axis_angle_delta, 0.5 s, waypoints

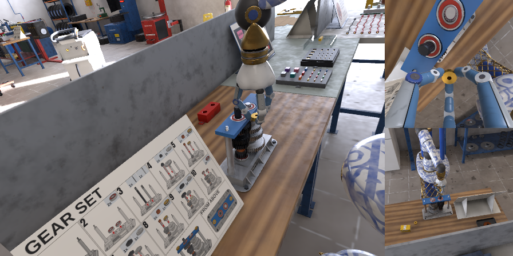R 442 39 223, 0 -1 -100, -99 -13 0, 24, tips 0 -19 146, 18 10 146, -17 10 146. Base. Camera 230 541 555, 56 -63 -54, -81 -57 -17

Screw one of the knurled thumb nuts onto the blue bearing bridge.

position: 1.6 8.0 0.9; rotation: 0.00 -0.01 1.00 15.3; gripper: 0.9; thumb: 0.0 1.5 -0.7; index: -2.1 -1.2 -1.2; middle: 1.7 -1.2 -1.0
